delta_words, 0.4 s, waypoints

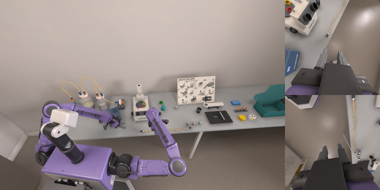R 53 922 576, 15 99 -1, 6 0 100, 34. L -213 962 665, 57 81 13, 31 -6 -95, 34. Base. Camera 1185, -4 68 73, 100 6 0

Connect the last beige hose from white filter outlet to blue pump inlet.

R right 2 down 1 away 1 tipaway 0 L right 3 down 1 tipaway 0 B579492380
